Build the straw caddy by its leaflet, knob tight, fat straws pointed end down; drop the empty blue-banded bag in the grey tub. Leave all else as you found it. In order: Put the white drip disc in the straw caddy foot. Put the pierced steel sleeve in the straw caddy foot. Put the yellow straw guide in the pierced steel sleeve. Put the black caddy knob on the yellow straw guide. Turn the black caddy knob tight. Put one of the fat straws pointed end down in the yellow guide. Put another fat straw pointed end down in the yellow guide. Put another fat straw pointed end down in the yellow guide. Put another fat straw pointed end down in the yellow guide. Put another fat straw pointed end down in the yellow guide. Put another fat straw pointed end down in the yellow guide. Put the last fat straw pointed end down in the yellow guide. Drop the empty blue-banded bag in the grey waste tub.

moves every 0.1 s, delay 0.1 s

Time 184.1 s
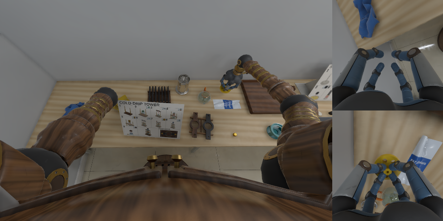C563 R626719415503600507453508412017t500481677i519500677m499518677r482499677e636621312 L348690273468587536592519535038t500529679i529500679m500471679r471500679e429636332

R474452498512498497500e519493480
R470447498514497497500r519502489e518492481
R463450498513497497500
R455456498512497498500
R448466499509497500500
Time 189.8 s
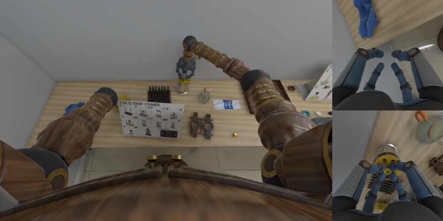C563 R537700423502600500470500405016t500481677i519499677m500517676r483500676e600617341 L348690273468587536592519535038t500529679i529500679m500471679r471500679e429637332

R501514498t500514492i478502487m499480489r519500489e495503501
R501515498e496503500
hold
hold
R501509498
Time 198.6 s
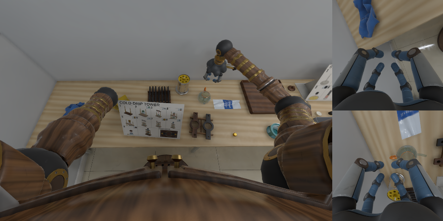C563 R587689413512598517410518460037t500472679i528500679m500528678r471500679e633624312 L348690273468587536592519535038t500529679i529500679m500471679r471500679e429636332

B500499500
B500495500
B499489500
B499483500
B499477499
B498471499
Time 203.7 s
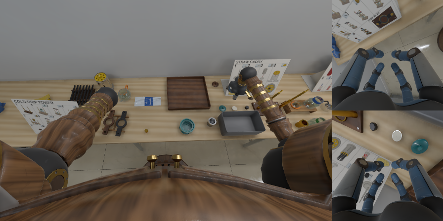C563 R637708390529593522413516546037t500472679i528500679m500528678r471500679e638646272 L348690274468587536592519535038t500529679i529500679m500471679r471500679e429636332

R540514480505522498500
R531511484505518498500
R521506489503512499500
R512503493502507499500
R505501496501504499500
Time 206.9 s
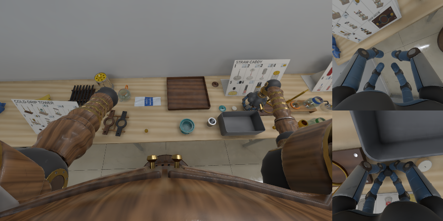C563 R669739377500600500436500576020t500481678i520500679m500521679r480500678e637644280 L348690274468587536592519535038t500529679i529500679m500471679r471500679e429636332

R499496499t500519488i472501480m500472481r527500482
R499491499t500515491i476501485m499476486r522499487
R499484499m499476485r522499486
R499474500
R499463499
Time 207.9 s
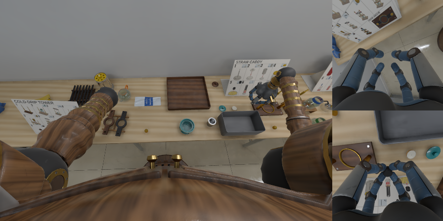C563 R668710377501600501434500575019t500481677i520499677m500520677r481500677e644639275 L348690274468587536592519535038t500529679i529500679m500471679r471500679e429636333

R472480505499482500500
R469491506499482501500
R473497505500485501500
R482498502500490501500
R490499500500495501500t500521487i468501478m499469479r530499480
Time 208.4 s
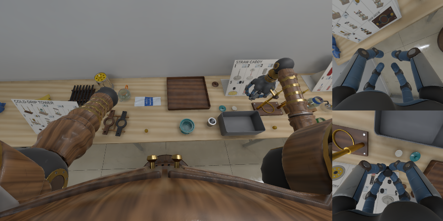C563 R655700380501600500414500552019t500481677i520499677m500520677r481500677e646636276 L348690274468587536592519535038t500529679i529500679m500471679r471500679e429636332

R496499500500498500500t500516491i476502485m499476485r522499486
Rt500515491r522499487
hold
Rt500516491
hold
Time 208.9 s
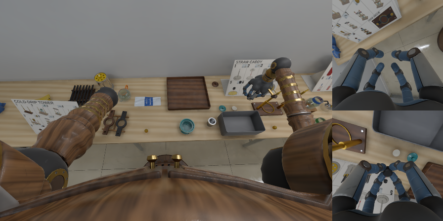C563 R652700380500600500412500547020t500481677i520500678m500520677r480500677e645636276 L348690274468587536592519535038t500529679i529500679m500471679r471500679e429636332

B500504500
B500511500
B501517500
B501522501
B501528501
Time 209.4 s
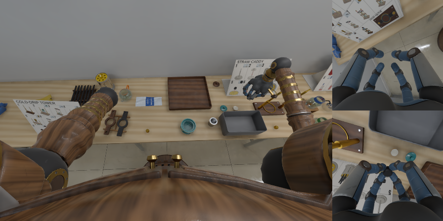C563 R652700380500600500412500547020t500481677i520500678m500520677r480500677e644636276 L347690274467587536592520535038t500529679i529500679m500471679r471500679e427636332

B501533500
B501538500
B501543501
B502547501
B502551501
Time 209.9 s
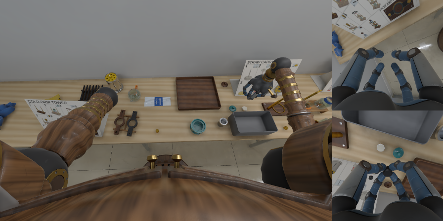C563 R652700380500600500412500547020t500481677i520500678m500520677r480500677e644636276 L347690274468587536592520535038t500529679i529500679m500471679r471500679e428636332

B502555501
B502559501
B502562501
B502565501
B502567501
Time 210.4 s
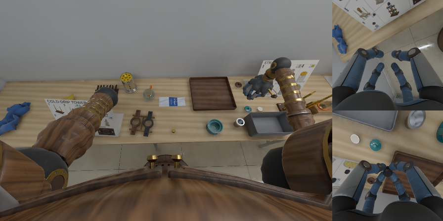C563 R652700380500600500412500547020t500481677i520500678m500520677r480500677e645636276 L348690274468587536592519535038t500529679i529500679m500471679r471500679e428636332

B502569501
B502571502
B502572502
B503572501
B503571501
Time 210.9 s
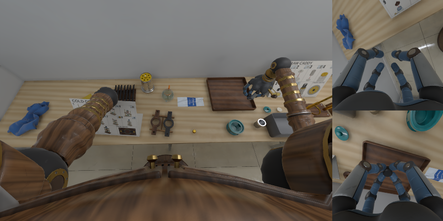C563 R652700380500600500412500547020t500481677i520500678m500520677r480500677e645636276 L348690274468587536592519535038t500529679i529500679m500471679r471500679e429636332

Ri476501485m500477485 B502571501
B502570502
B502569501
B502567501
B502565501
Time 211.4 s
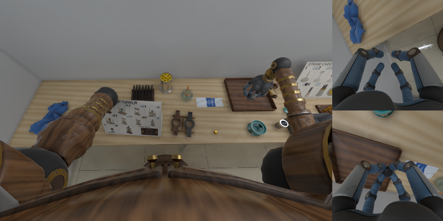C563 R653700380500600500412500547020t500481677i520500678m500520677r480500677e645636276 L348690274468587536592519535038t500529679i529500679m500471679r471500679e429636332

R499499499 B502562502
B502559501
B502555501
B502551501
B502547501
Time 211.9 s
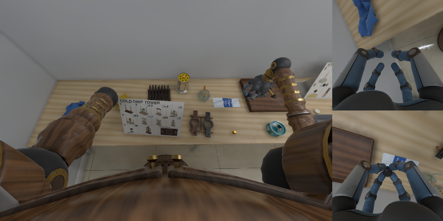C563 R653700380501600500412501547020t500481677i520500678m500520677r480500677e646636276 L348690274468588536592519535038t500529679i529500679m500471679r471500679e430636332

B501542500
B501537500
B501532501
B501527501
B501522500
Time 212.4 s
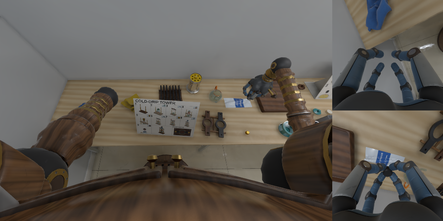C563 R653700380501600500412501547020t500481677i520500678m500520677r480500677e646636276 L348690274468588536592519535038t500529679i529500679m500471679r471500679e430636332

B501517500
B500510500
B500504500
hold
hold
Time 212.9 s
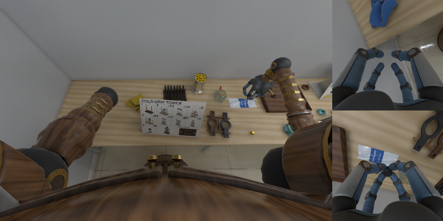C563 R653700380501600500412501547020t500481677i520500678m500520677r480500677e646636276 L348690274468588536592519535038t500529679i529500679m500471679r471500679e430636332

hold
hold
hold
R495498500501498499500
R492498501503495498500
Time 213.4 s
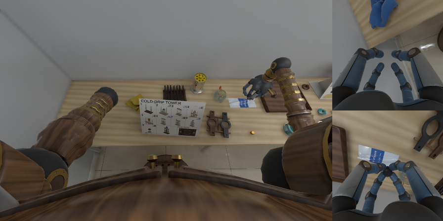C563 R652700380500600500412500547020t500481677i520500678m500520677r480500677e645636276 L348690274468587536592519535038t500529679i529500679m500471679r471500679e429636332

R486497503505490495500
R480497505507486493500
R472496507509481492500t500517490i476500485m501477486
R466495510511477491500t500519488i473500482m501474484r526499484
R461494513510475491500t500522486i469501479m500470481r529499481
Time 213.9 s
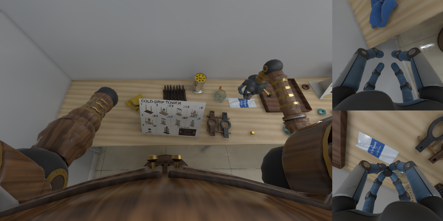C563 R643699384509599512404506526020t500481677i520500678m500520677r480500677e644639271 L348690274468587536592519535038t500529679i529500679m500471679r471500679e429636332

R457494515508473491500t500524484i466501476m500467477r532499478e502497502
R454494517505472492500
R451494518503472493500
R449494519501471494500
R448493520499471494500
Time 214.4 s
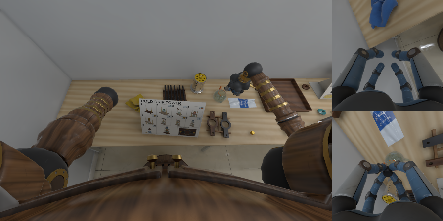C563 R620696394513594531405521476019t500481677i519500677m500520677r481500677e645638274 L348690274468587536592519535038t500529679i529500679m500471679r471500679e429636333

R447492521498471494500
R448493521498471494500
R450493520496471495500
R452493519494472496500
R455493519493472497500
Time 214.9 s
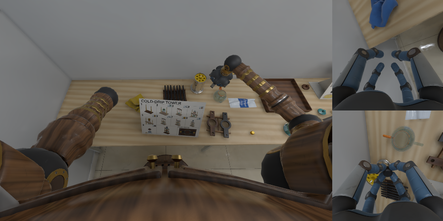C563 R591693405507595532436528428019t500481677i519500677m500520677r481500677e644627296 L348690274468587536592519535038t500529679i529500679m500471679r471500679e429636332

R458494518491473498500
R463493516488474498500
R467493514486476498500
R473495512487480499500
R478496509490484499500
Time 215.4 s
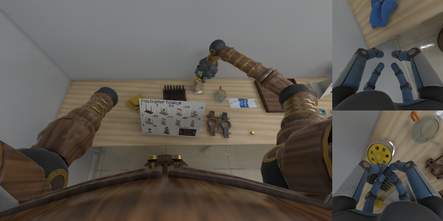C563 R569690415500599513482512402019t500481677i519500677m500520677r481500677e631613322 L348690273468587536592519535038t500529679i529500679m500471679r471500679e429636332

R486496505493489499500
R492497502496494500500
R497498500499497500500
R500499499500499500500
hold
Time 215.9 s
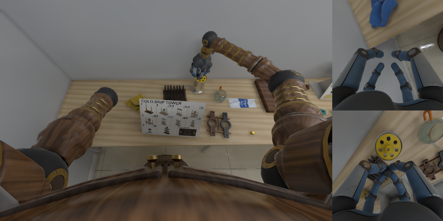C563 R561689417500600500501500400019t500481677i519500677m500520677r481500677e622609332 L348690273468587536592519535038t500529679i529500679m500471679r471500679e429636332

hold
hold
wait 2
R502500499
hold
Rt501523485i466502476m499467477r531497478
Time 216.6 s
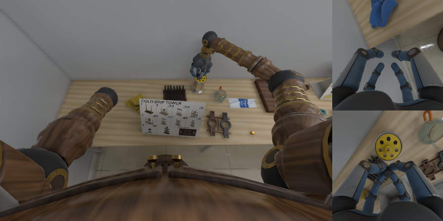C563 R562690417500600500501500400019t500481677i519500677m500520677r481500677e622609332 L348690273468587536592519535038t500529679i529500679m500471679r471500679e429636332

hold
hold
R503500501t501518489i473501483m500474484r524498485
R507500505t501516490i476501485m500477486r521498487
R513501511
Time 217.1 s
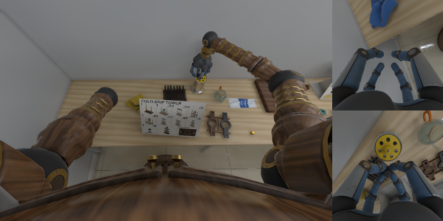C563 R562690418500600500501500400019t500481677i519500677m500520677r481500677e622609332 L348690273468587536592519535038t500529679i529500679m500471679r471500679e429636332

R517503516
R517506516
R514508513t501518490i474501484m500475485r524498486
R508508507t501520488i471501481m500472482r527498483e494499504
R503507501t501522486i468501478m500468479r530498480
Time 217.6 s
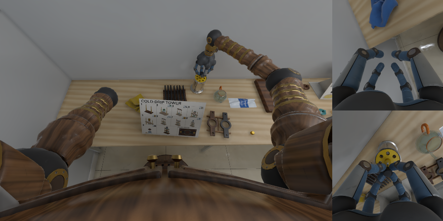C563 R570693426500600499501499400020t500481677i520500678m500520677r480500677e620608334 L348690273468587536592519535038t500529679i529500679m500471679r471500679e429636332

Rt501522486i469501479m500470480r529499481
R500500498t501516490i476501485m500477486r522498487
Rt501516490
Rt501516490
Rt501517490
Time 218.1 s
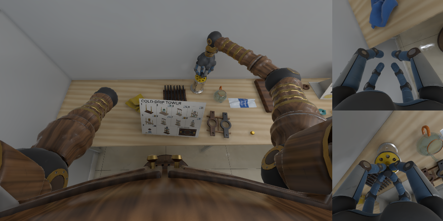C563 R571695426500600500501500400020t500481677i520500678m500520677r480500677e619608335 L348690273468587536592519535038t500529679i529500679m500471679r471500679e429636332

hold
R499500499
R499502499
R499504499
R499504499
R499504499
hold
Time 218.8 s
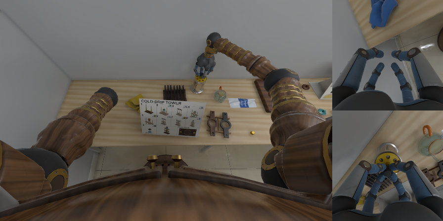C563 R571697426500600500501500400020t500481677i520500678m500520677r480500677e619609335 L348690273468587536592519535038t500529679i529500679m500471679r471500679e429636332

hold
hold
R500501499
R500503499500503500500
R499502499500521500500e492511499
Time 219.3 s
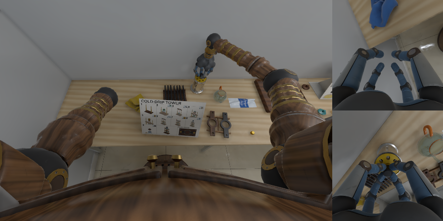C563 R571698427500600500500500400020t500481677i520500677m500520677r480500677e618610335 L348690273468587536592519535038t500529679i529500679m500471679r471500679e429636332

R499501499500539500500t501520487i471501480m500472482r527499483
R499502499500547500500t501523485i467501477m500468479r530499480
R499502499500548500500i466501476m500467478r531499479
R499501499501548500500t501523485m499467477e493510499
R499501499501549500500t501523485
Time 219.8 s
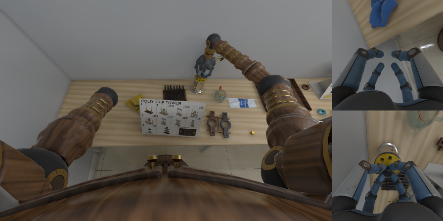C563 R571699427500600500431500428019t500481677i519500677m501520677r481500677e616616333 L348690273468587536592519535038t500529679i529500679m500471679r471500679e429636332

R499501499500549500500
R499501499500548500500e491510500
R499501499500548500500
R499501499500549500500
R499501499501549500500e491510499
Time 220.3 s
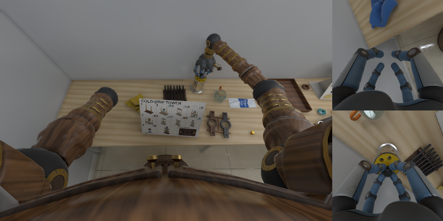C563 R571698427500600500401500512019t500481677i519499677m500520677r481500677e613622331 L348690273468587536592519535038t500529679i529500679m500471679r471500679e429636332

R499501499501548500500
R499501500500548500500
R499501500500549500500
R499501500501550500500e489510499
R499501500501551500500
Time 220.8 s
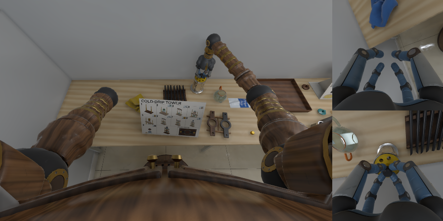C563 R571699427500600500451500587019t500481677i519499677m500520677r481500677e609628329 L348690273468587536592519535038t500529679i529500679m500471679r471500679e429636332

R499501500500551500500
R499501500500551500500e488509499
R500501499501551500500
R500501500501550500500
R500501500500550500500e486508500
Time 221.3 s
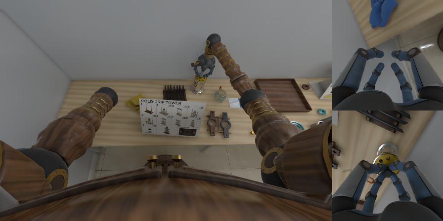C563 R571698427500600500545500589019t500481677i519499677m500520677r480500677e604634327 L348690274468587536592519535038t500529679i529500679m500471679r471500679e429636332

R500501500500551500500
R499501500501551499500
R499501499501543499500e489505500
R500501499501523500500
hold
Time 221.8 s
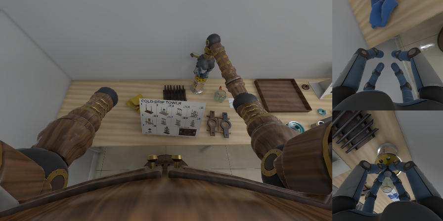C563 R571699427500600500597500524019t500481677i519500677m500520677r480500677e597639326 L348690273468587536592519535038t500529679i529500679m500471679r471500679e430636332

hold
R500501500500500500500t501520488i471501481m500472482r527498483
Rt500509495i487501493m500487494r512499494
Rt500499500i501500500m500500501r500500501
Rt500499500m500501500r499500500
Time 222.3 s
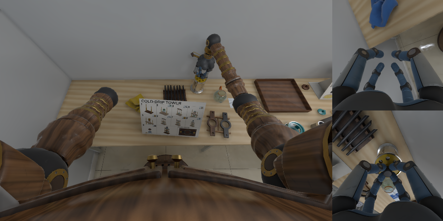C563 R571699427500600500598500522020t500481677i520500677m500521678r480500678e597640326 L348690274468587536592519535038t500529679i529500679m500471679r471500679e430636332

Rt500499500i501500500m500501500r499500500
Rt500498500i502500500m500502499r499500499
Rt500496500i505500500m500504499r497500499
Rt500494501i506500501m501506500r495500500
Rt500495501i505500501m501506501r494500501
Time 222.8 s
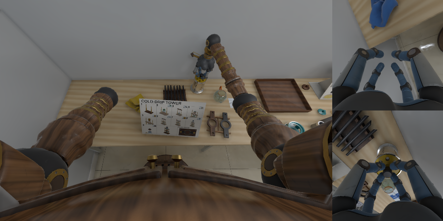C563 R571699427500600500598500522028t500476678i524500678m499524677r476500677e597640326 L348690273468587536592519535038t500529679i529500679m500471679r471500679e429636332

Ri504500501m500503501
R500499498500499500500t500498501m500501501r498500501
R500498498500483500500t500499500
R500498499500462500500t500499500
R501498499500452500500
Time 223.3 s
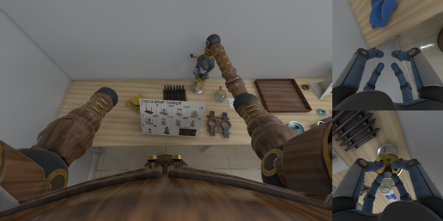C563 R571699427500600500591500541037t500472679i528500679m500529679r471500679e598639326 L348690273468587536592519535038t500529679i529500679m500471679r471500679e429636332

R501499498500450500500e512488506
R501498499500450500500
R501498499500450500500
R500498499500450500500e509487506
R500499499499450500500
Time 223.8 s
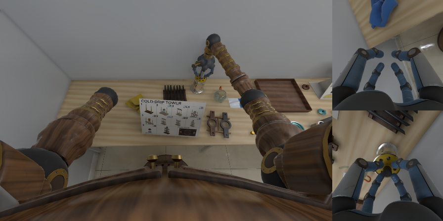C563 R571699427501600501518499598037t500471679i529500679m500529679r471500679e604634327 L348690273468587536592519535038t500529679i529500679m500471679r471500679e429636332

R501499499499451500500
R500499498500451501500e509486506
R500499499500450501500
R501499499500451500500e509482508
R500499498500452500500
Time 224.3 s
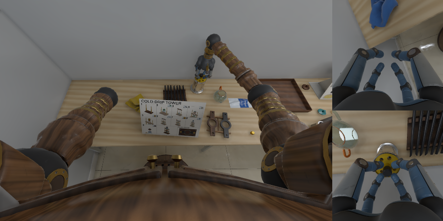C563 R571699427500600500429500570037t500471679i529500679m500529679r471500679e610627329 L348690273468587536592519535038t500529679i529500679m500471679r471500679e429636332

R501498499500453500500
R500499499500453500500e504486507
R500498499500453500500
R500498498500453500500
R500499499500452500500
